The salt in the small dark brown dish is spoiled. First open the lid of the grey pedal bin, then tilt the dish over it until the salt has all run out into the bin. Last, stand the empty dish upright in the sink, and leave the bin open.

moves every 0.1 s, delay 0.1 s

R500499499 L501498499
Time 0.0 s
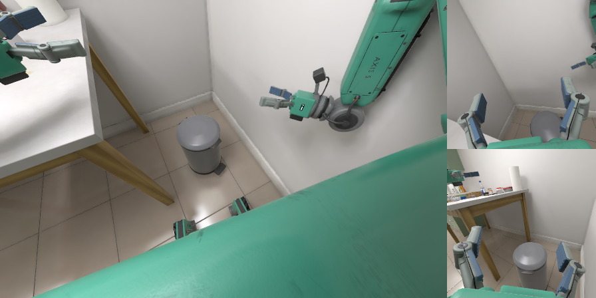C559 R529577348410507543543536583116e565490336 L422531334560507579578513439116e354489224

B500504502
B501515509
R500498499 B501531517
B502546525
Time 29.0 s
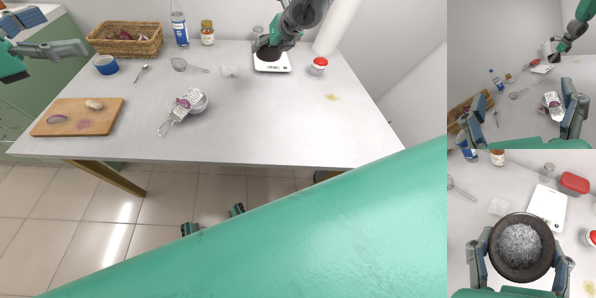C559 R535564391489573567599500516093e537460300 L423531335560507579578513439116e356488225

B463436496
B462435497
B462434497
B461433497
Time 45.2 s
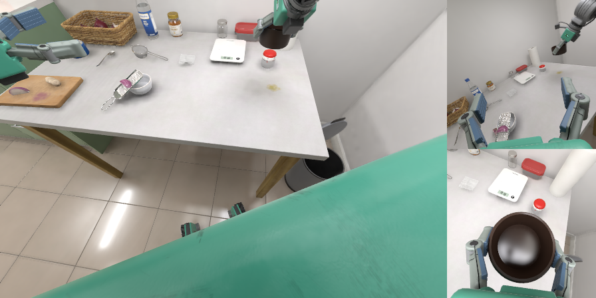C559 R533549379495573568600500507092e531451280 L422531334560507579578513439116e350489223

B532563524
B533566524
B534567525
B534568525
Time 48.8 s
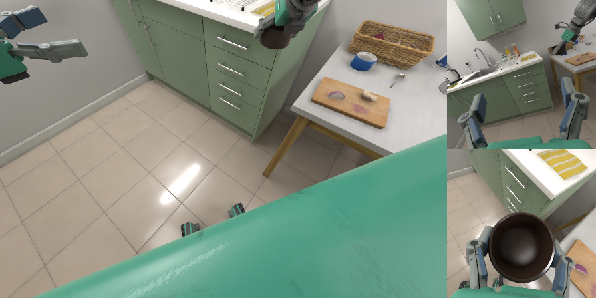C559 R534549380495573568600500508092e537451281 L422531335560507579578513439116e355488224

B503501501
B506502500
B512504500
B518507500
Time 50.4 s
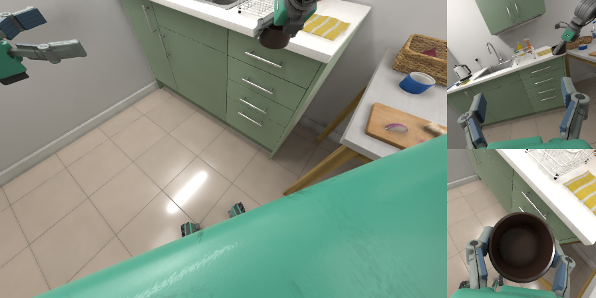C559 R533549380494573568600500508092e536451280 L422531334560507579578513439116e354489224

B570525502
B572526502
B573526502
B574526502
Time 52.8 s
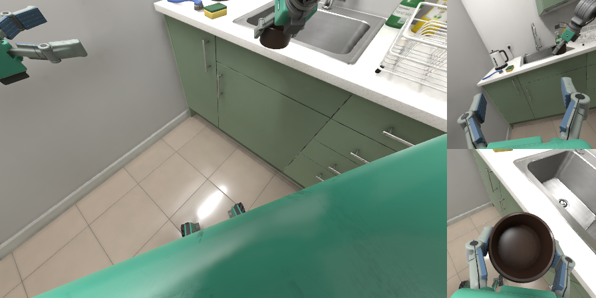C559 R533549379495573568600500508092e537451280 L422531334560507579578513439116e355489224

hold
hold
hold
hold
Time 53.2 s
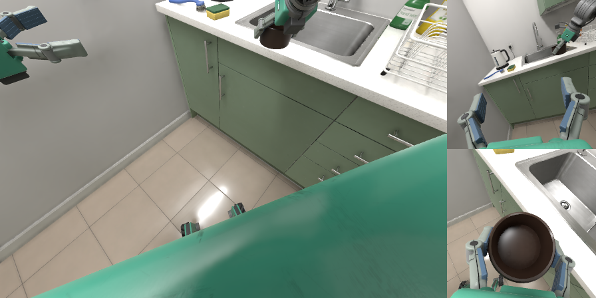C559 R533549380494573568600500508092e537451280 L422531334560507579578513439116e355489224

hold
hold
hold
hold
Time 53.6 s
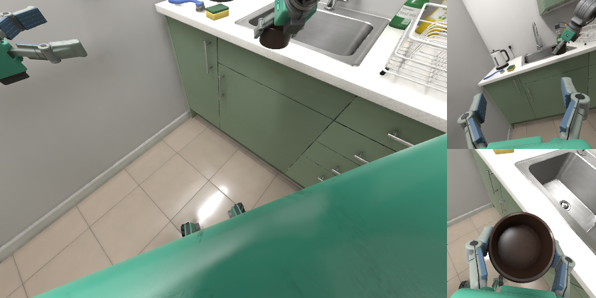C559 R533549379494573568600500508092e537451280 L422531334560507579578513439116e355489224

hold
hold
B505493500
B514481500
B524468500
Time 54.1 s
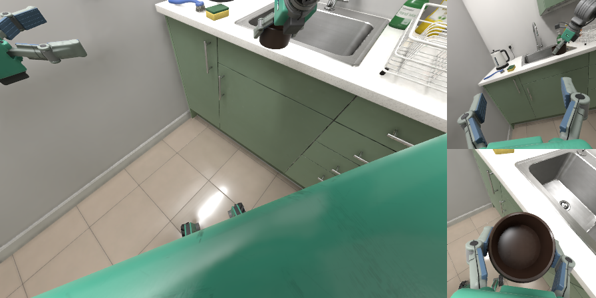C559 R533549380495573568600500508092e537451281 L422531334560507579578513439116e355489225

B530460500
B531458500
B527464500
B518476500
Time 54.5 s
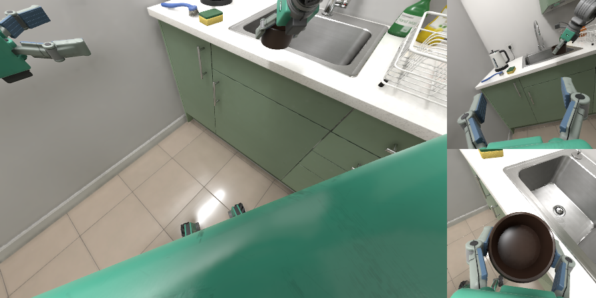C559 R535550380494573568600501508092e539451283 L423531335561508579578513439116e357488227

B508491500
hold
hold
hold
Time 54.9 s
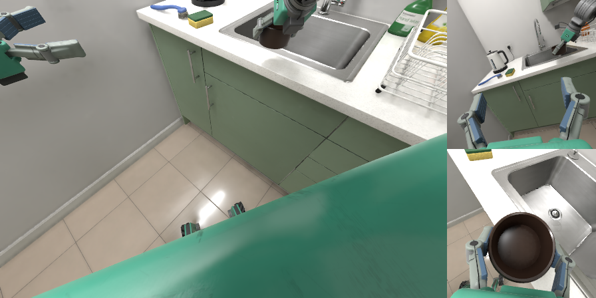C559 R532549379494573568600501508092e534451278 L421530334560507579578513439116e351489222

hold
hold
hold
hold
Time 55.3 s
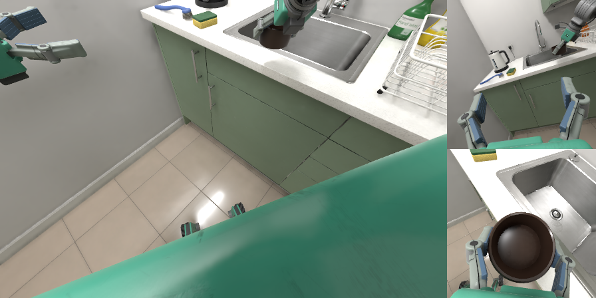C559 R533549379495573568600500508092e537451280 L422531334560507579578513439116e355489224

hold
hold
R501498499 B500500500
R507499503500501500500
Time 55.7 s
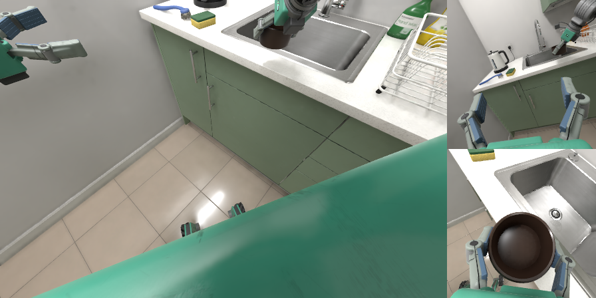C559 R533549379494573568600500508092e536451280 L422531334560507579578513439116e354489224

R514501509500502500500
R523503516500504500500
R530504521500506500500
R537505526500507500500
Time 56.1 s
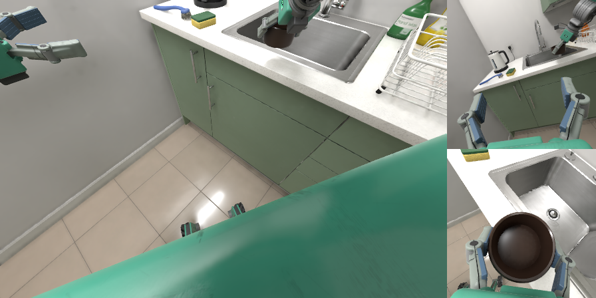C559 R539550384497573568600500504092e539452287 L422531334560507579578513439116e355489224

R543506530501508500500
R546507533501509500500
R546507534501509500500
R545508533500509500500
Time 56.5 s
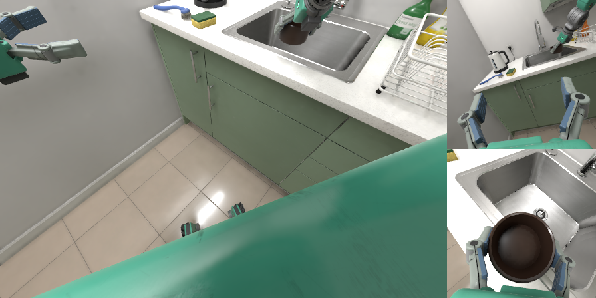C559 R556554397505573568600500492092e547457300 L422531334560507579578513439116e355489224

R545510532500509500500 L502498499
R544514531501509500500
R543517531501508499500
R541520530501508499500
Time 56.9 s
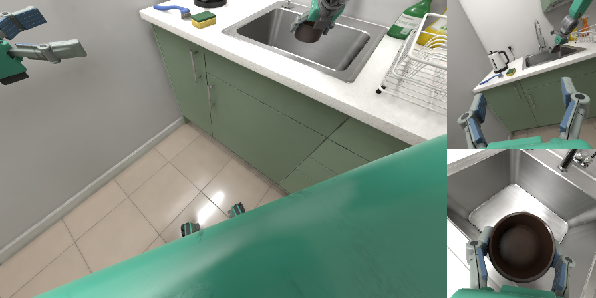C559 R572558409512573567598500482092e556461310 L422531334560507579578513439116e354489224

R540522529501509500500
R540524529501509500500
R538525529500508500500
R535527526500508500500
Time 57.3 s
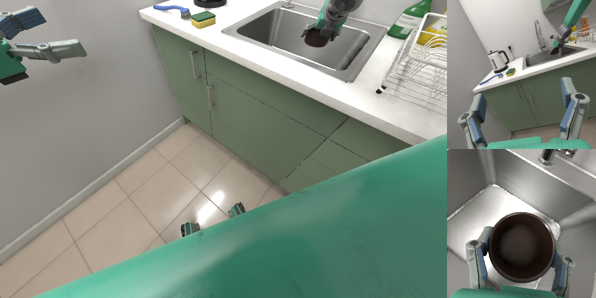C559 R590570424522573565595500468092e567476326 L422531334560507579578513439116e354489223

R533529523501508500500
R528531519501507500500
R524533516501506500500
R519530512501505500500
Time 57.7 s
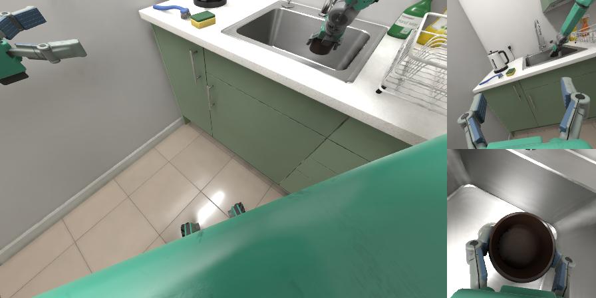C559 R603583433528574562591500458092e574491336 L422531334560507579578513439116e354489223

R513526509501504500500
R508519506
R506513503501502500500
R503504501
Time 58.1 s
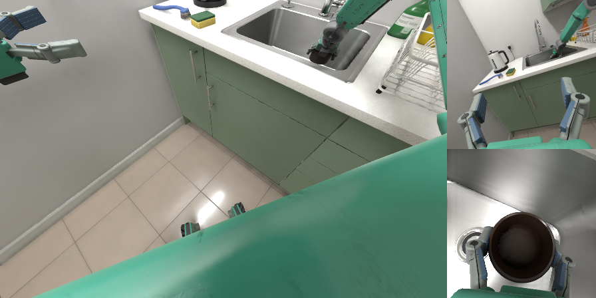C559 R609593437531573560589500454092e575499340 L422531334560507579578513439116e354489223

hold
R498496499500500500500
hold
hold
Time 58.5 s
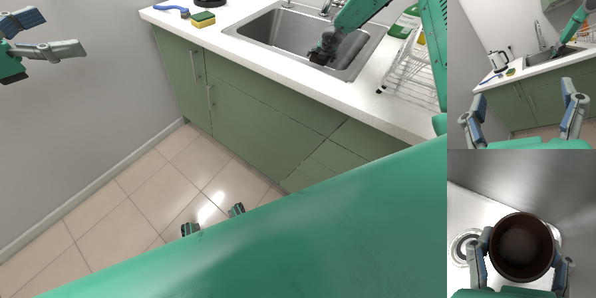C559 R610595438532573560588500453092e575501341 L422531334560507579578513439116e354489223

hold
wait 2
R497496497
hold
hold
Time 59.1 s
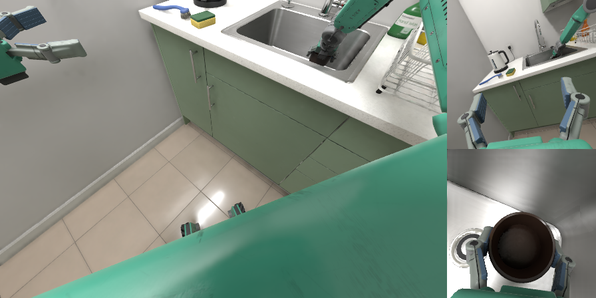C559 R609595437532573560588500453092e575501340 L422531334560507579578513439116e354489223

hold
hold
R500501499
R500505500
R501512501
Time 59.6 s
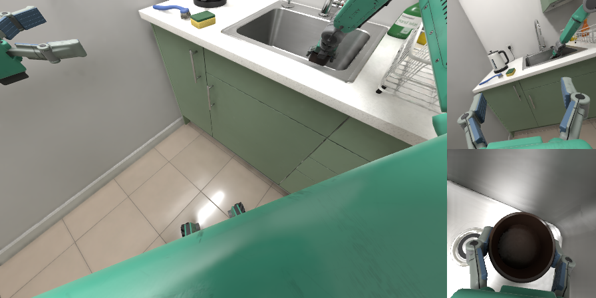C559 R609596438532573560588500453092e575502341 L422531334560507579578513439116e354489223

R502516502
R503519502
R502518502
R501517501
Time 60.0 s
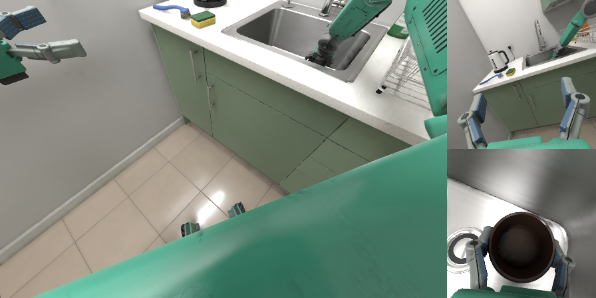C559 R610603439532573560588500453092e575510343 L422531334560507579578513439116e354489223

R500514500
R500510499
R499506498
R499502498
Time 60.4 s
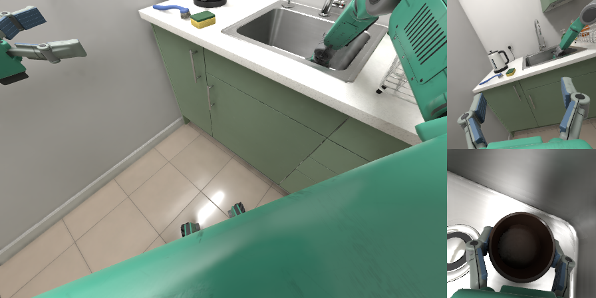C559 R611610440532573560588500453093e574514345 L422531334560507579578513439116e354489223

R499504498
hold
hold
hold
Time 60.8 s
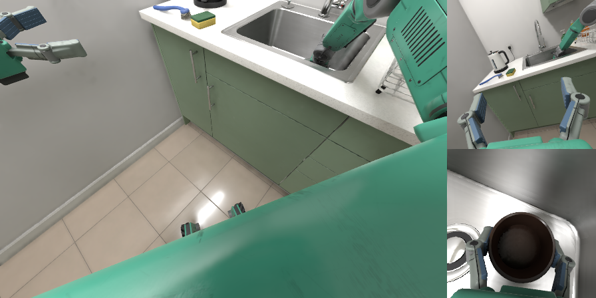C559 R611610440532573560588500453093e574515345 L422531334560507579578513439116e354489224

R500501498500500500523
R500498498
hold
hold
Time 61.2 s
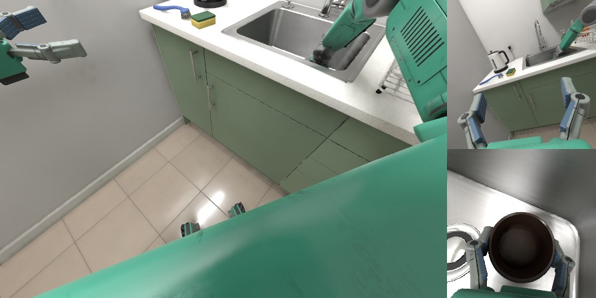C559 R610610440532573560588500453092e574515345 L422531334560507579578513439116e354489224

hold
R500497498
R499493498
R499489496
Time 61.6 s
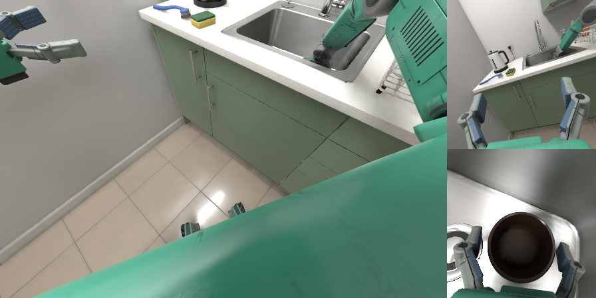C559 R610610440532573560588500453116e574514345 L422531334560507579578513439116e354489223

R498484495
R497480493
R495473491
R493467488
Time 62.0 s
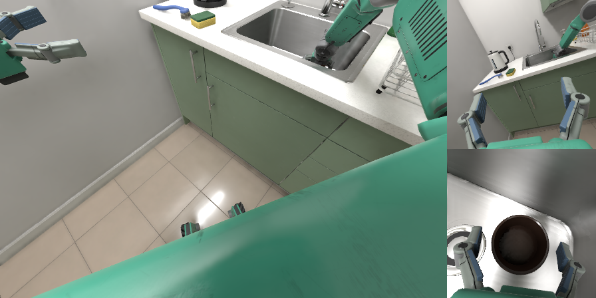C559 R610603438532573560588500453116e572506343 L422531334560507579578513439116e354489223

R492461485e492467488
R491458483e493464485
R490455481
R489453480
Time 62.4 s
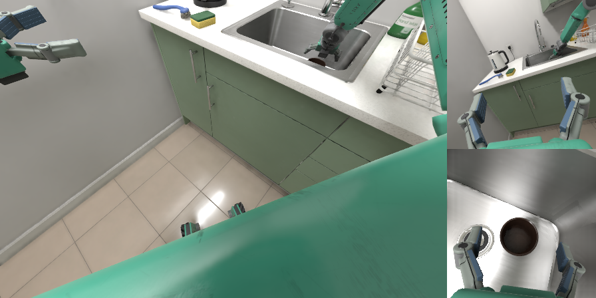C559 R607590433532573561588500453116e569495338 L422531334560507579578513439116e354489223

R489453478
R489454479
R490459481
R491464484
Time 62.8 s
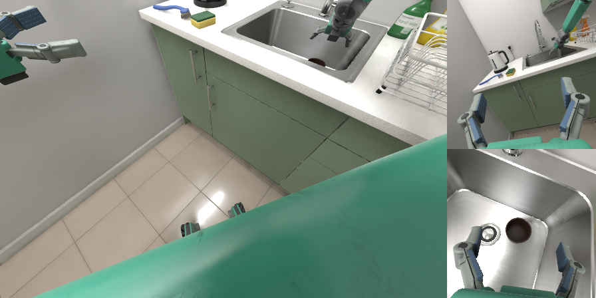C559 R603569424532573561588500453116e568475326 L422531334560507579578513439116e354489224

R493473488
R496480491
R498490495
hold
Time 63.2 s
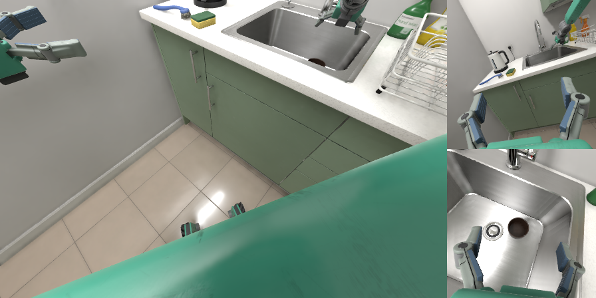C559 R600560420532573561588500453116e570469320 L422531334560507579578513439116e354489224

hold
hold
hold
hold
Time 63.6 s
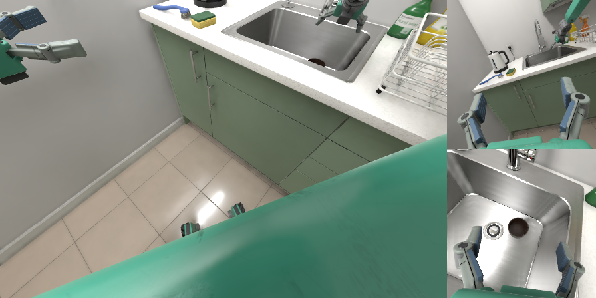C559 R600559420532573560588500453116e570469320 L422531334560507579578513439116e354489224

hold
R501499499
hold
hold
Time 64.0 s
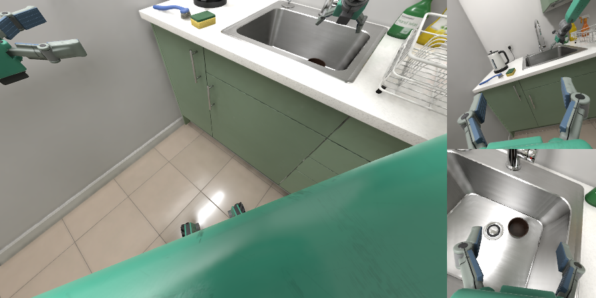C559 R600559420532573560588500453116e571469320 L422531334560507579578513439116e354489224

hold
hold
hold
hold
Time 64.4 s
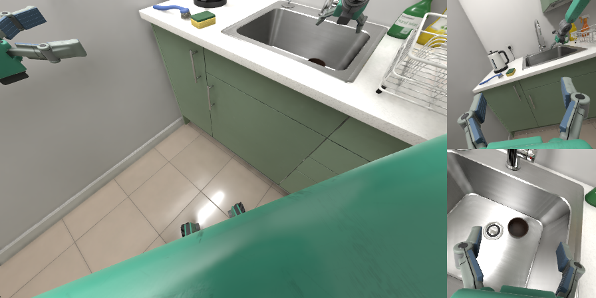C559 R600560420532573560588500453116e571469320 L422531334560507579578513439116e354489224

done
